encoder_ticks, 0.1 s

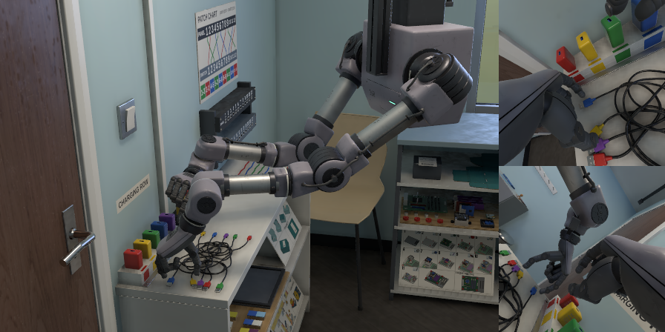R joints 32 -10 71 67 -61 -91, 667 31 136, 53 56 -64, 8 72 69, 6, tips 21 28 125, 22 65 125, 5 34 76, -11 32 67, -26 33 61. L joints 46 -10 45 -1 -63 -11, 689 148 30, -13 4 -99, -95 28 14, 46, tips 15 -5 123, 24 -88 124, 5 -44 75, -11 -40 67, -27 -37 60. Torso joints 457. Base. Camera 841 1479 785, -23 -91 -34, -97 25 -3
2417,1938,2855,2813,1350,1012,6,21,28,125,22,65,125,5,34,76,-11,32,67,-26,33,61,2574,1936,2557,2032,1334,1928,46,15,-5,123,24,-88,124,5,-44,75,-11,-40,67,-27,-37,60,457,0,0,2048

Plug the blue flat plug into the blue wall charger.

2417,1938,2856,2813,1350,1013,7,21,28,125,22,65,125,5,34,77,-10,32,68,-26,33,61,2567,1934,2555,2026,1374,1946,35,15,-13,112,24,-80,113,5,-44,75,-12,-39,66,-27,-38,59,457,0,0,2048
